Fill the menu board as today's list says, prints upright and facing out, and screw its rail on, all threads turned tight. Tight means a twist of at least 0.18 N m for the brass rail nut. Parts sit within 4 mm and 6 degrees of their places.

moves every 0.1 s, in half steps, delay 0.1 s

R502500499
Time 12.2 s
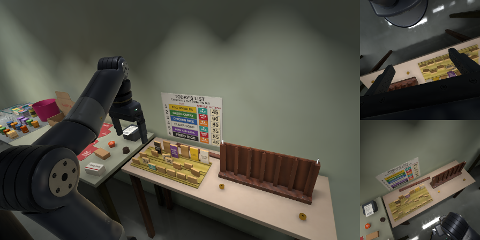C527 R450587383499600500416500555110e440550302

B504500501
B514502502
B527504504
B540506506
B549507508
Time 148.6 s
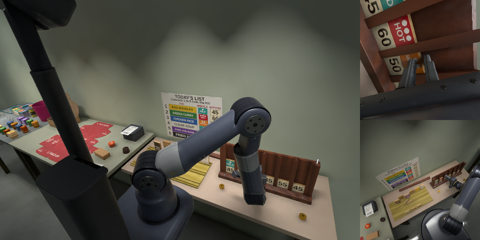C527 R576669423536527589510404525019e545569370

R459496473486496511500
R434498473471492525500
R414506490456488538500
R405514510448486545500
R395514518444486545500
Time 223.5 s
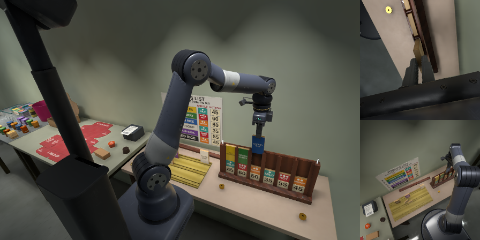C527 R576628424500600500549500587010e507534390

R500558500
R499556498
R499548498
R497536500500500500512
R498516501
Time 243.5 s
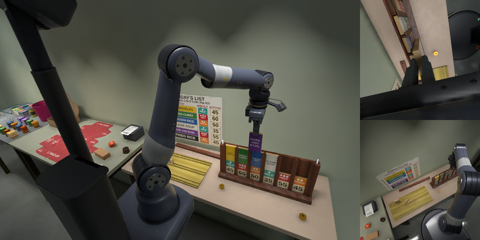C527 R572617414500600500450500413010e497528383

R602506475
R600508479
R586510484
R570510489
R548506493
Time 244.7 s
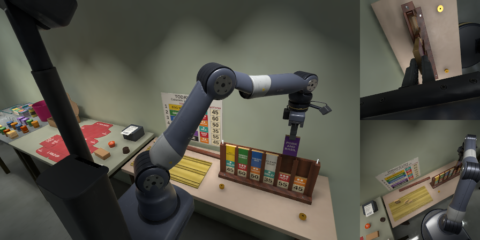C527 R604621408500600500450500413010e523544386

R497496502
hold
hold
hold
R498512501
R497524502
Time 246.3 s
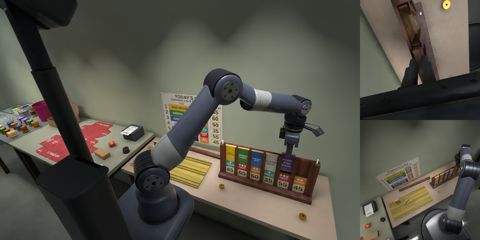C527 R603644409500600500450500413016e529550387

R499498498
hold
hold
hold
R497482500
R490466500500500500510
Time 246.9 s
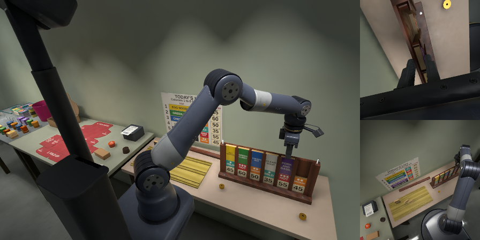C527 R603644409500600500450500413022e529550387

R460460508
R427466516
R403472522
R395482525
R394486526
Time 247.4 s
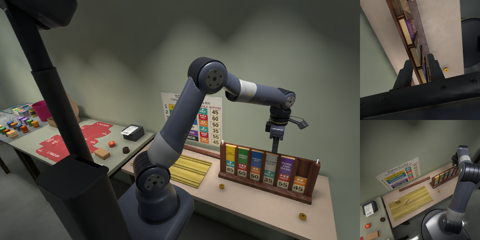C527 R587635412500600500450500413032e517540387

R392488527
R392490530
R394494533
R395498538500502500500
R398500541
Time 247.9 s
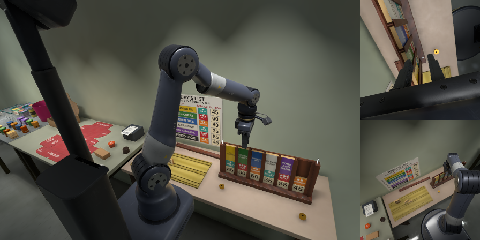C527 R558633421501600500450500414032e497529387

R401504546501502502500
R404508549
R405512553
R406514555501502502500
R408518561
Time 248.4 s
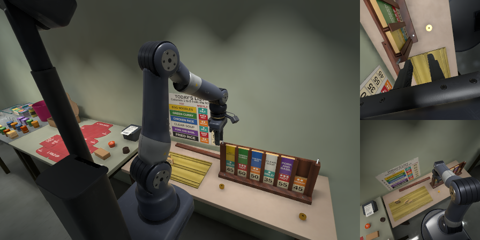C527 R531635434501600500448500414032e484525387

R412522563501502502500
R414524566
R416526565501502502500
R416526567
R418526568501502502500
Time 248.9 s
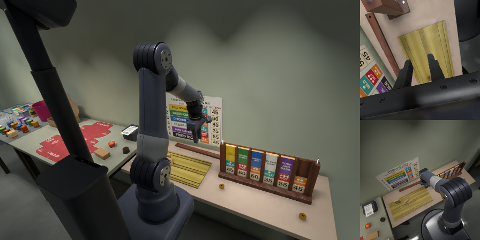C527 R507642451500600500447500415032e478526394

R417526569
R417526569501502502500
R417526566
R418526568501502502500
R417526569
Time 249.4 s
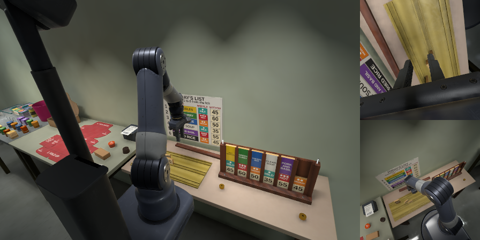C527 R484649469500600499445500416032e473530408

R417526566501502502500
R417526566503504500500
R416528567
R419530565
R424530561500502500500
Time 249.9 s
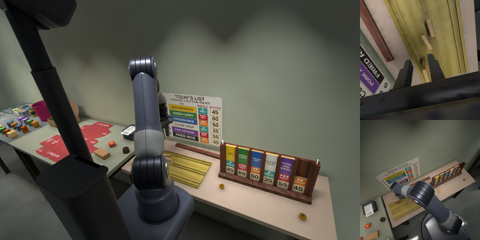C527 R461657488501600500443500418032e464539424

R433528554
R448526540501502502500
R467522526
R481518515
R492510506
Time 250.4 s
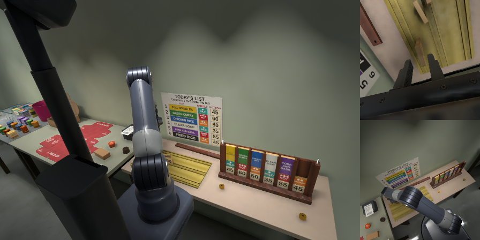C527 R447664499500600500442500418032e455549435

hold
hold
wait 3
R503498498
hold
R502498496
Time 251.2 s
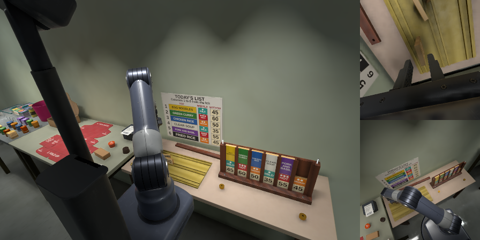C527 R446665500500600500442500418032e455551436

hold
hold
R502506499500500500490
R500516500500502500500
R499526498
R499530498
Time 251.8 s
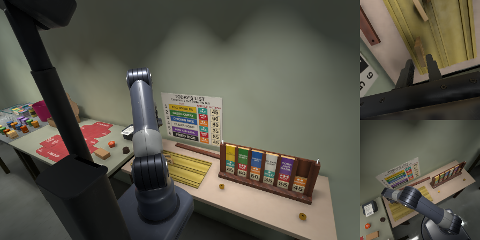C527 R446667500500600500442500419022e455551437

R500528497
R502520499
R500510497
hold
hold
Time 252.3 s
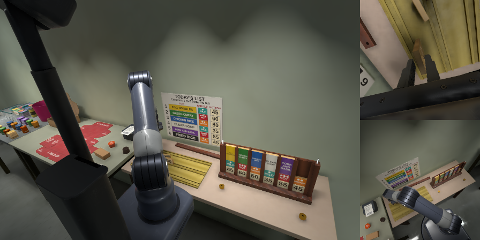C527 R446673500500600500441500419022e454555440

R502498499500502500478
hold
hold
hold
hold
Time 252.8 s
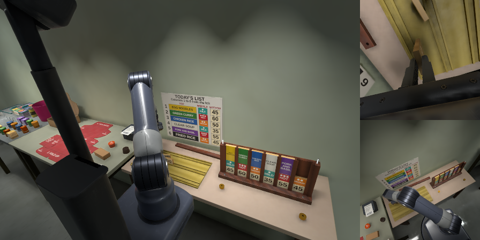C527 R446673500500600500441500419010e454555440

hold
R500482497
R502462496
R513440487
R527428476500498500500
R552434460
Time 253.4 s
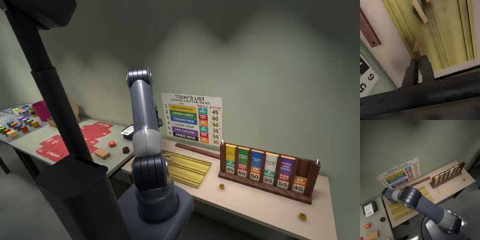C527 R448664499500600500441500419010e455551436

R575452443500498500500
R582464437
R584466435
R583466434499498498500
R583466434
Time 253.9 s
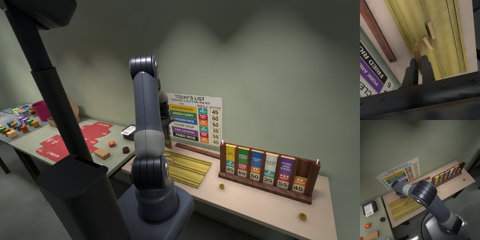C527 R468652483500600500442500418010e465537421

R584466435500498500500
R586466434500498500500
R584466435499498498500
R586464434499498498500
R584466435497498500500
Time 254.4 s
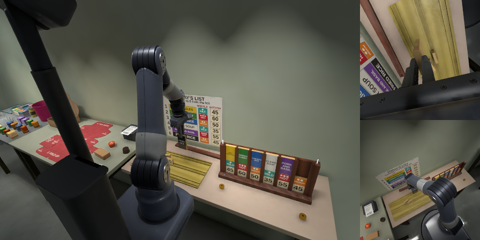C527 R491643466500600501444501417010e473529405

R584468435497498500500
R582466437499498498500
R581466435500498500500
R586466434500498500500
R584466435499498498500
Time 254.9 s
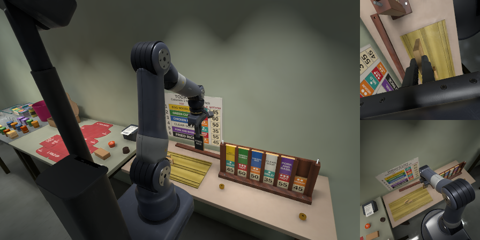C527 R513634449499600500446500416010e477525392

R584466438499498498500
R587464436499498498500
R585468437
R585470440499498498500
R591472441
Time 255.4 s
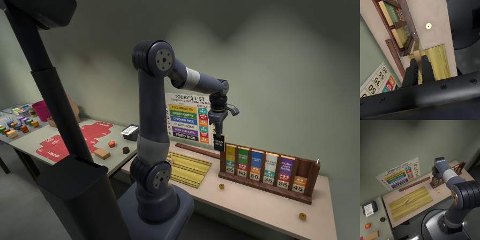C527 R536625432500600500447500415010e480524384

R593474444500498500500
R594478445
R597482448499498498500
R597484453
R599486454
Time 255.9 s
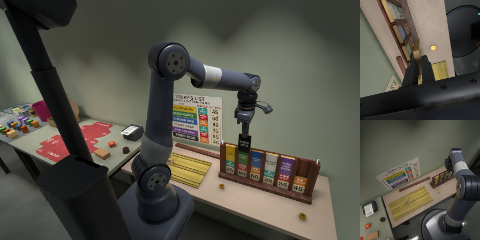C527 R562619417500600500449500414010e490526383

R600492456
R602496459500498500500
R603498466
R602500469
R605504472499500498500
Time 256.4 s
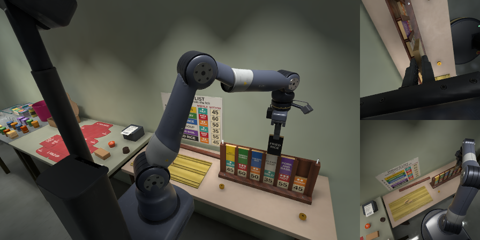C527 R590618406500600501450500413010e509534383

R602508475
R591510481
R575508486
R551504491
R532502493
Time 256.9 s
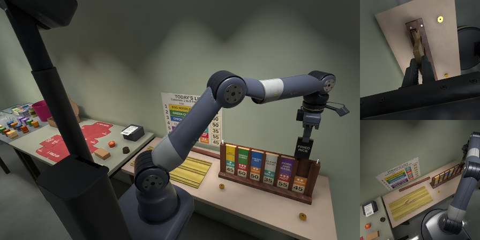C527 R614620401500600500450500413010e530551383

R513500497
hold
hold
hold
hold
hold
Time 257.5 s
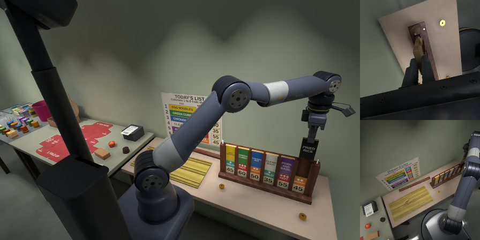C527 R617621400500600500450500413010e534555383

R496498501
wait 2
R497498500
hold
R497504500
R500514500
R500524500
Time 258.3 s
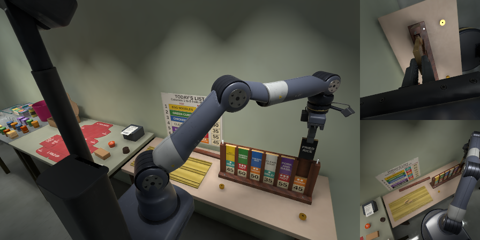C527 R617621401500600500450500413010e534555384

R500530500
R499538498
R499548498
R499556498
R498558501
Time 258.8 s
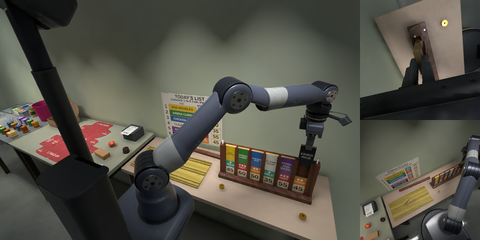C527 R617631401500600500450500413010e535557384

R497552500
R497542500500498500500
R499528498500498500512
R499512498
hold
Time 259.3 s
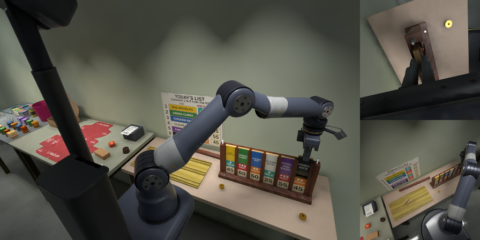C527 R617644401500600500451500413011e538560384

R497498500
hold
hold
hold
R498482501
R495466504500500500530
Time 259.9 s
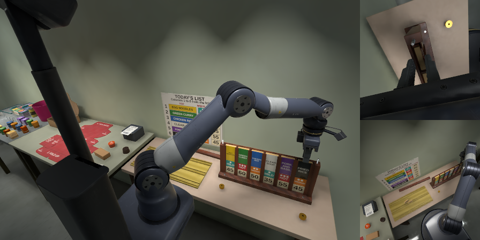C527 R617644401500600500451500413022e538560384

R476454518
R454452535
R433468551
R420488564
R417500569
